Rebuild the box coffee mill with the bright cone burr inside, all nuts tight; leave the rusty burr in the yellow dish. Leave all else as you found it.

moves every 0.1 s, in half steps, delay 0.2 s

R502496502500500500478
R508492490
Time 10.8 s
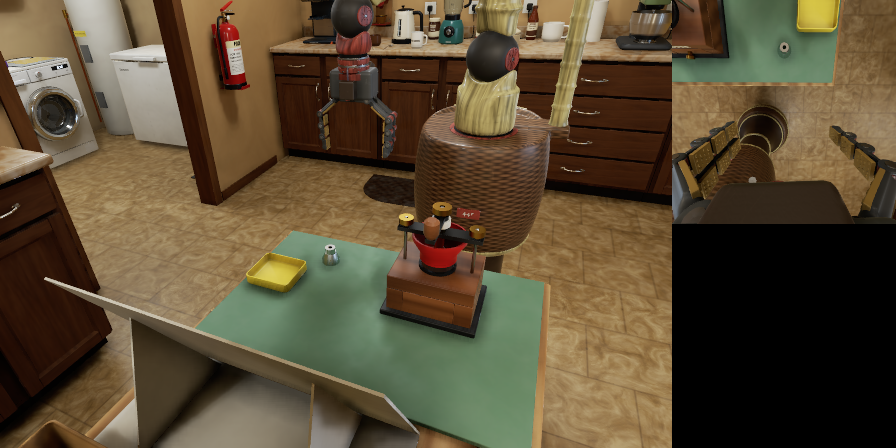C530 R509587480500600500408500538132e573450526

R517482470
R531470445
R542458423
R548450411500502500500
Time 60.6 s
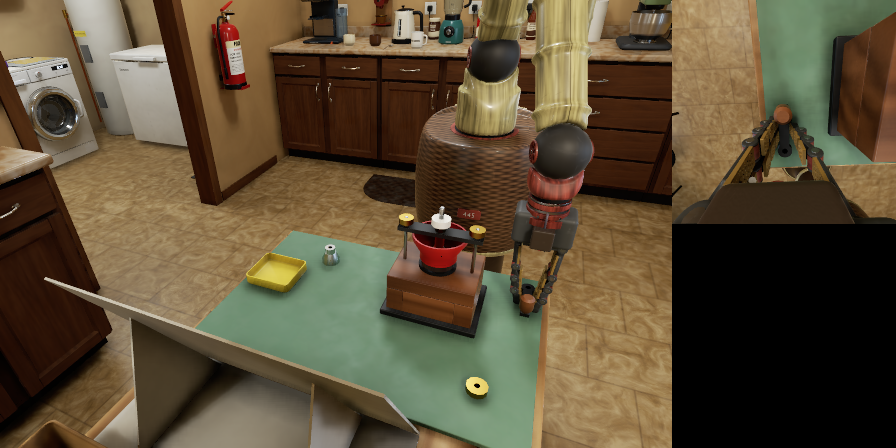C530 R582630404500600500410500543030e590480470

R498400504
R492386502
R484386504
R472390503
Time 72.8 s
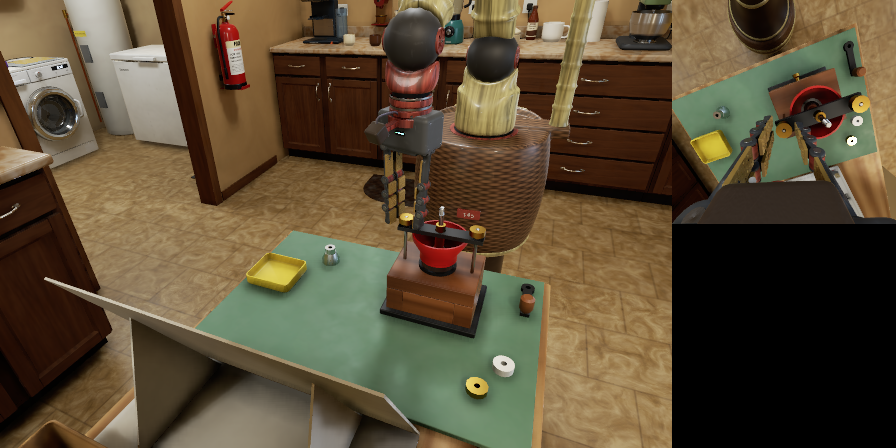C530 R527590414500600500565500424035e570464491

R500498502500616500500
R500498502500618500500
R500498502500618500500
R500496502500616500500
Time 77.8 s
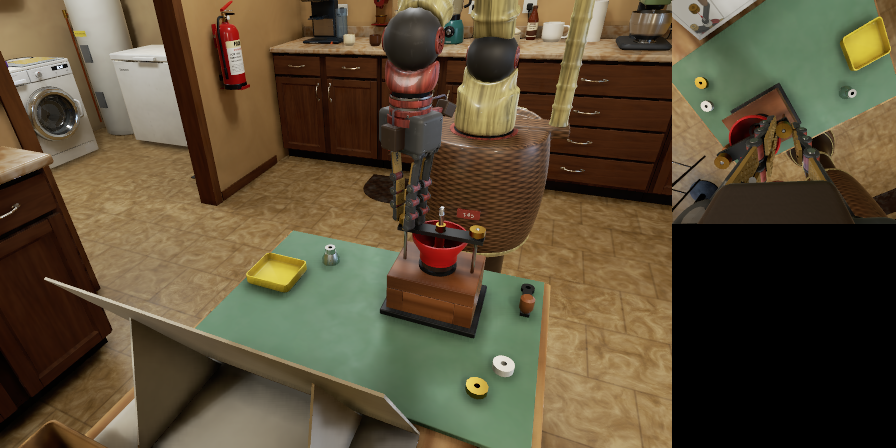C530 R527590414500600500423500564024e570464491

R502496502500382498500
R502496504500382500500
R502496504500384500500
R502496504500384500500
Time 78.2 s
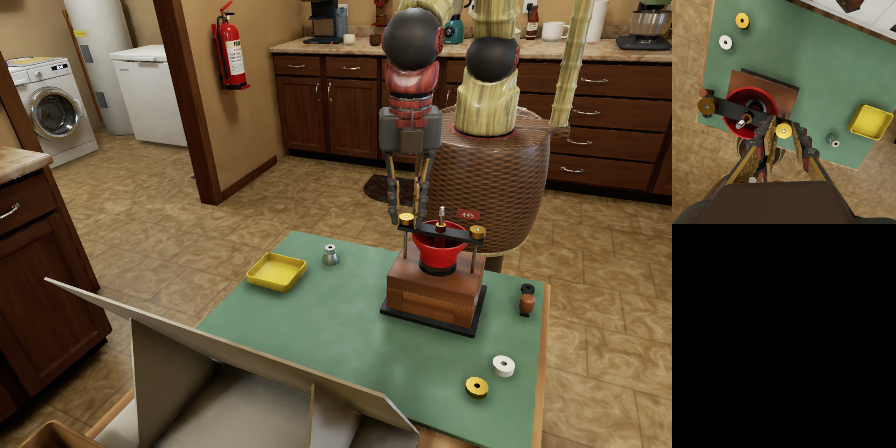C530 R527590414500600500401500486024e570464491

R502496504500382500500
R502496504500382500500
R502496504500384500500
R502494504500384500500
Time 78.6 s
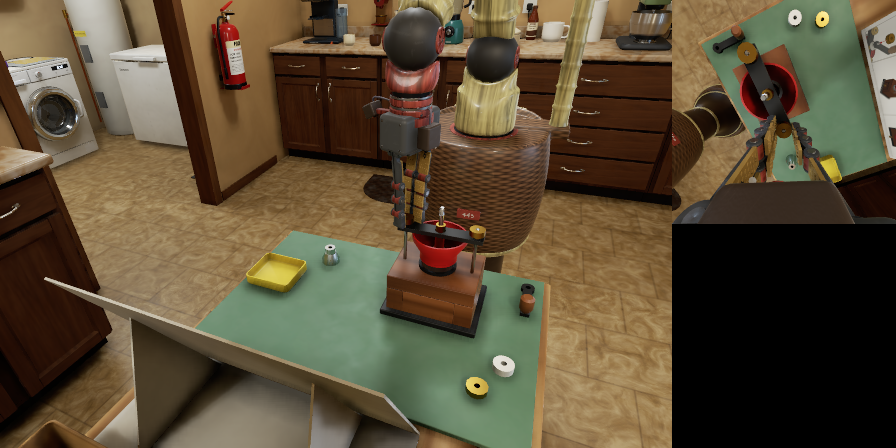C530 R527590414500600500444500417024e570463491

R500494504500384500500
R500494504500386500500
R500494504500398500500
R500496504500414500510
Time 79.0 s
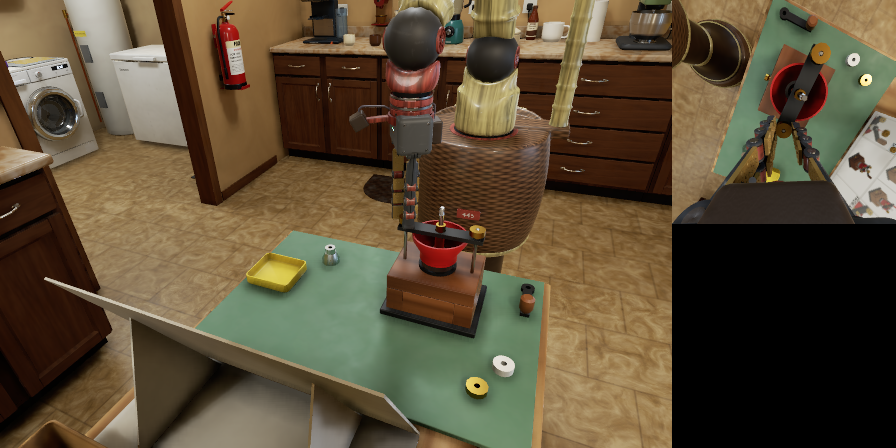C530 R527590414500600500523500403024e570463491

R500496504500440500500
R500496504500462500500
R500496504500482500500
hold
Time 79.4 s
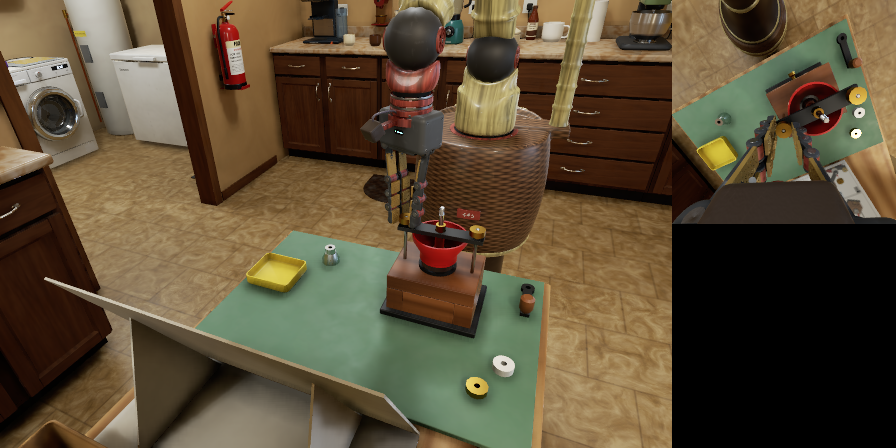C530 R527590414500600500570500428024e570463491

hold
hold
hold
R500496502
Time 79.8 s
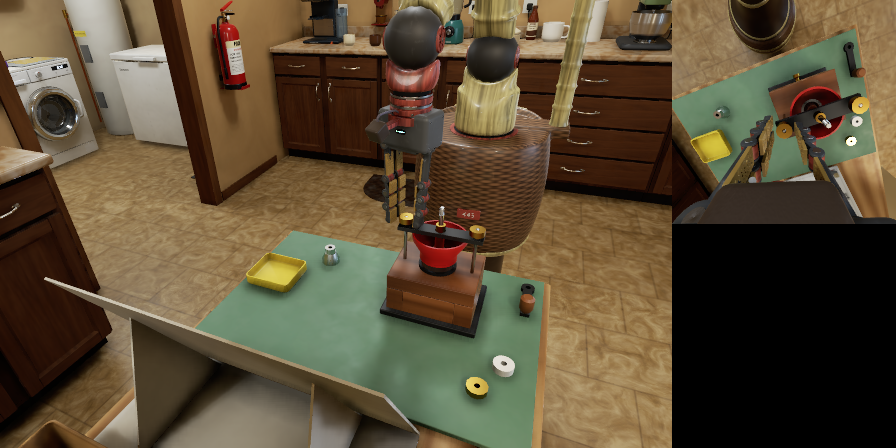C530 R527590414500600500573500432034e570463491

hold
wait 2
R500498502500546500500
R500498502500592500500
R500496502500614500500
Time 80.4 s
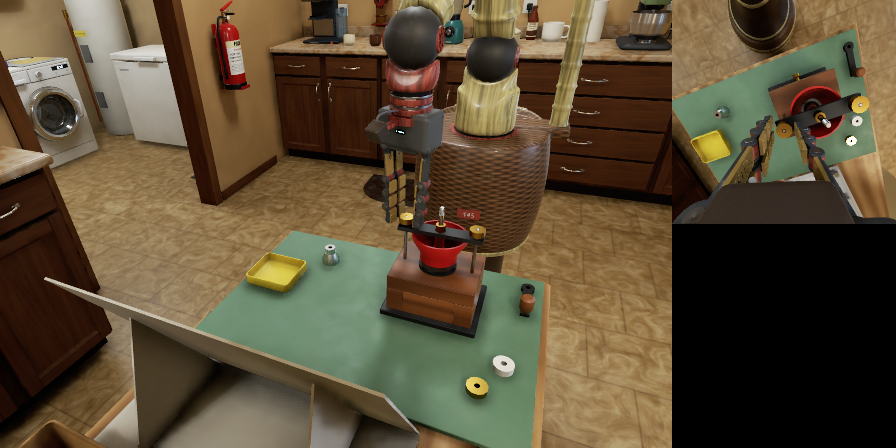C530 R527590414500600500572500430034e570463491

R500496502500616500500
R500496502500618500500
R500498504500618500500
R500498504500616500500
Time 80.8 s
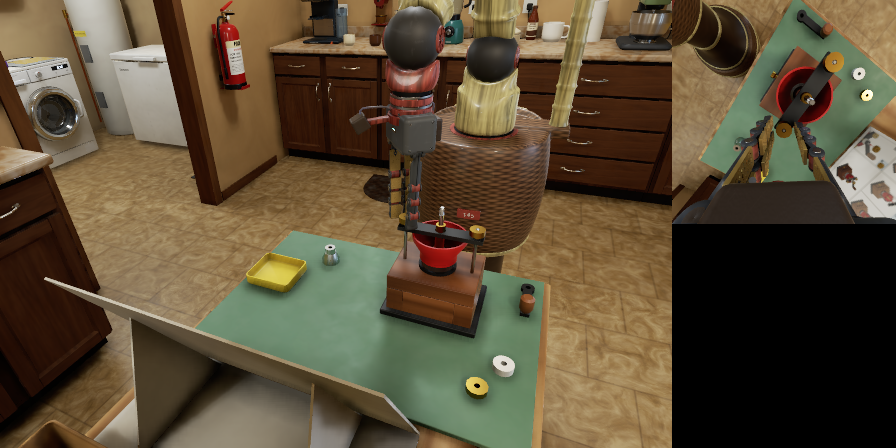C530 R527590414500600500499500400034e570464491

R500496502500616500500
R500496502500618500500
R500496502500618500500
R500498502500616500500
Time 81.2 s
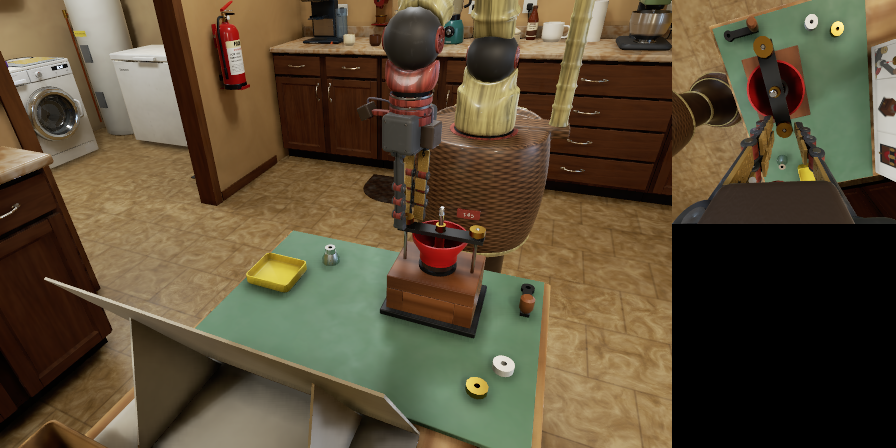C530 R527590414500600500425500434034e570464491

R500496502500616500500
R502498504500616500500
R500496504500616500500
R500496502500616500500
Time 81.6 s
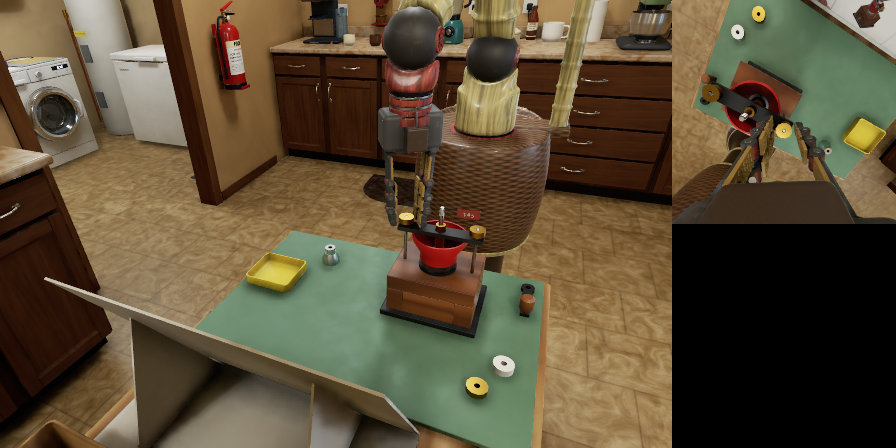C530 R527590414500600500401500511034e570464491

R500496502500618500500
R500498502500618500500
R500498502500616500500
R500496502500616500500
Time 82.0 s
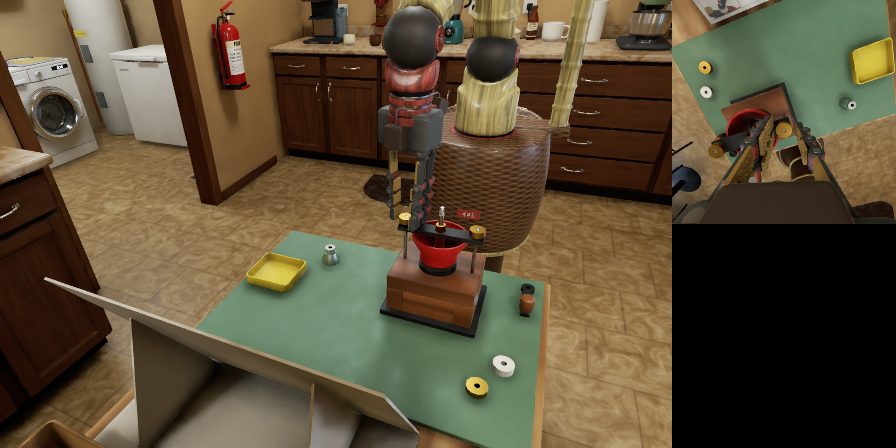C530 R527590414500600500442500581034e570464491

R500496504500618500500
R500496504500618500500
R502498502500616502500
R502498502500616502500
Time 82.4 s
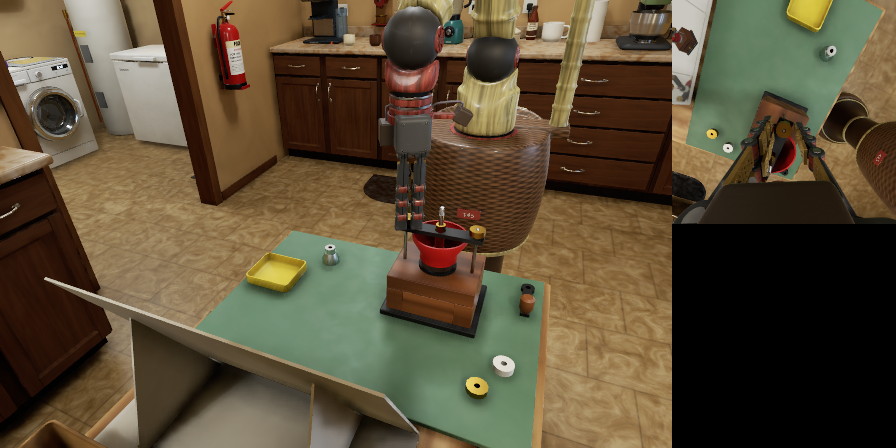C530 R527590414501600500531500595034e570464491

R500496502500616500500
R500496502498616500500
R500496502500614500500
R500498504500602500500
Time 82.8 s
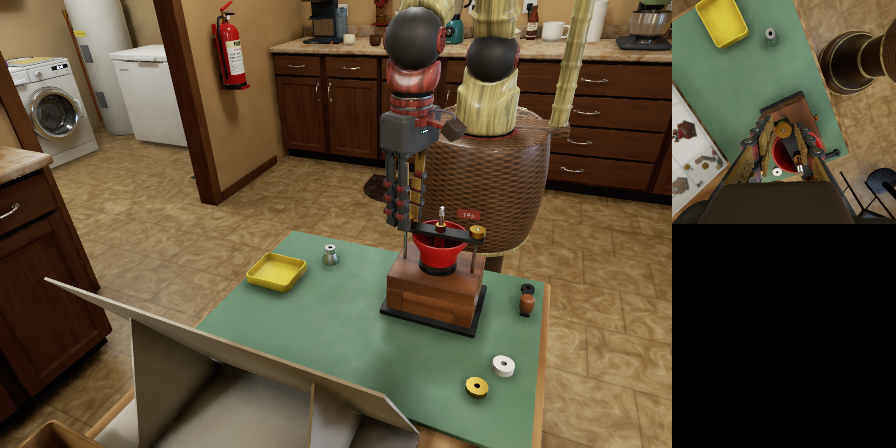C530 R527590414500600500591500541034e570464491

R500496502500584500486
R500498502500560500500
R500496502500538500500
R500498502500518500500
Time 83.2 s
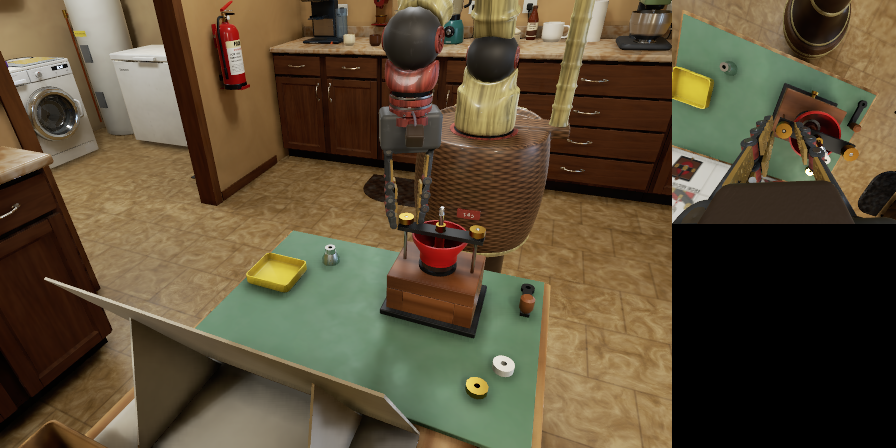C530 R527590414501600500598499481034e570464491

R500496502
hold
Re496496490
R500496502500500502494
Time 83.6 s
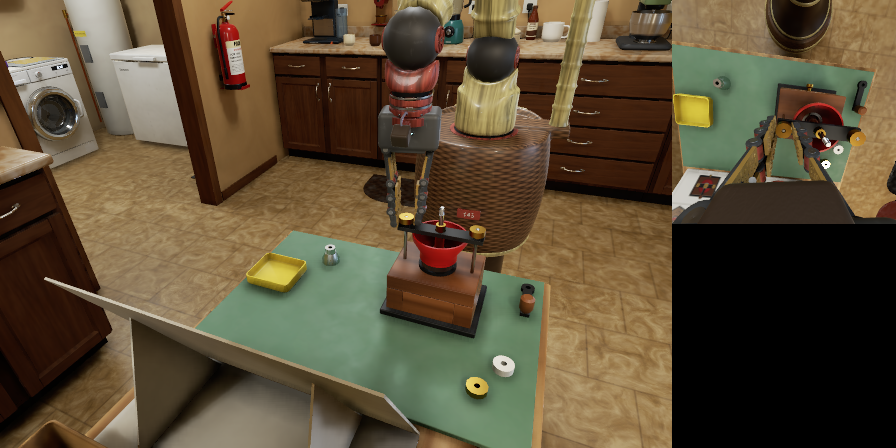C530 R527590414501600500596499473024e570464491

hold
hold
R500496502498454500500
R500496502498408500500
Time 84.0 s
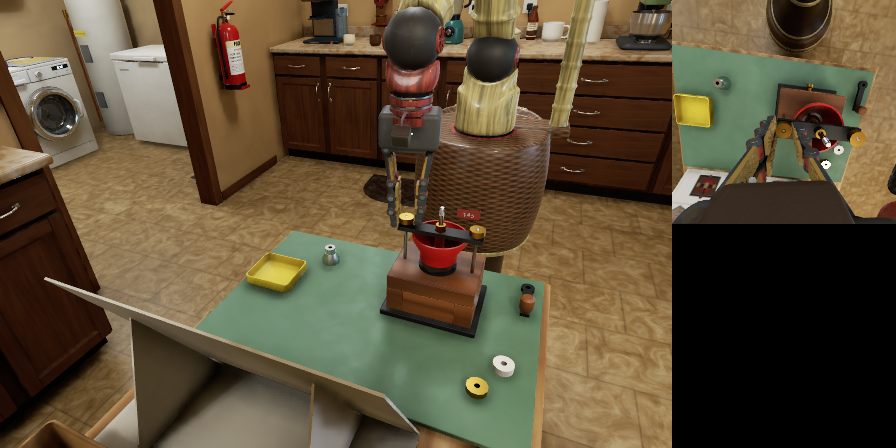C530 R528590414500600501596500473024e570463491

R500496502500384500500
R500496502500384500500
R500496502500384500500
R500496502500384498500
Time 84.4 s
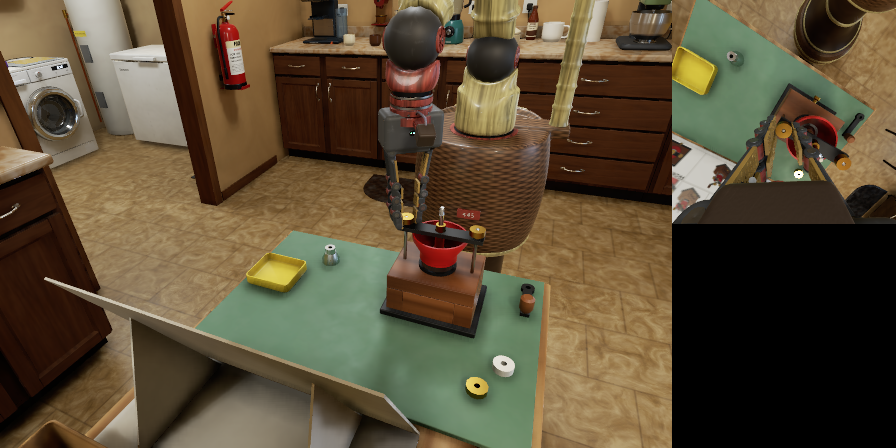C530 R527590414500600500594500535024e570463491

R500496502500382498500
R500496502500382498500
R500496502500382500500
R500496502500384500500
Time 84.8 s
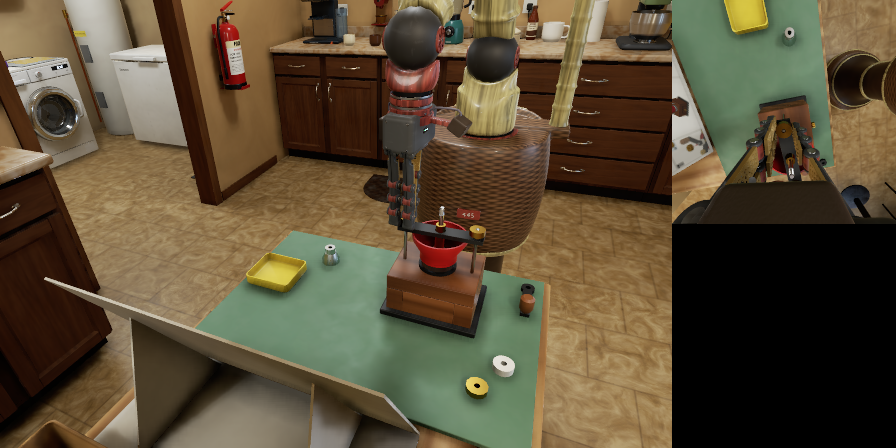C530 R527590414500600500537500593024e570463491

R500496502500384500500
R500496502500384500500
R502496502500382498500
R502496502500382498500
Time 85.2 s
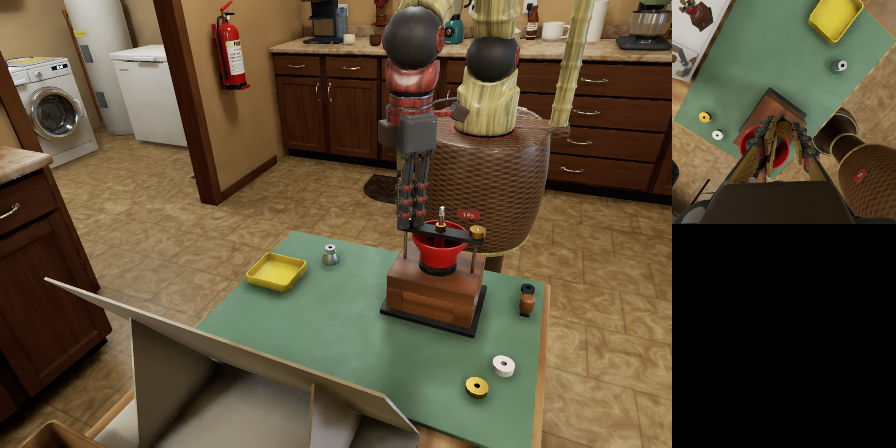C530 R527590414500600500447500585024e570463491

R502496502500384500500
R502496502500384500500
R502496502500382500500
R502496502500382500500
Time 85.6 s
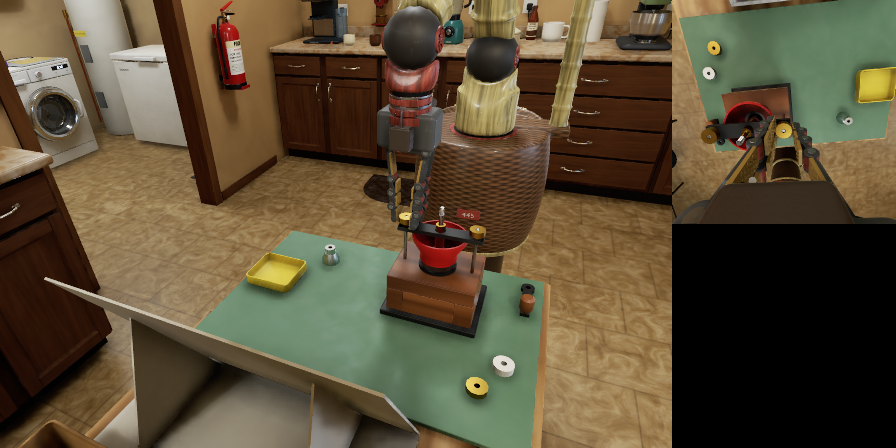C530 R527590414500600500404500528024e570463491

R500496504500384500500
R500496504500384500500
R500496504500382500500
R500496504500382500500
